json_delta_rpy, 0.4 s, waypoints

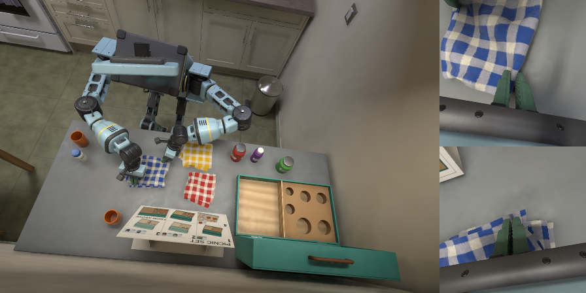R 667 69 22, 39 2 -92, 5 -100 0, 4. L 514 171 26, 35 -35 -87, -94 -11 -34, 10. Base. Camera 899 404 1111, -44 3 -90, -20 97 13

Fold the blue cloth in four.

{"right": {"position": {"x": 0.0, "y": -6.2, "z": -0.1}, "rotation": {"roll": 0.0, "pitch": 0.0, "yaw": -0.2}, "grip": 0.21}, "left": {"rotation": {"roll": 0.0, "pitch": -0.1, "yaw": -0.1}, "grip": 0.05}, "base": {"forward": 0.1, "left": 0.0, "turn_left": 0.0}}
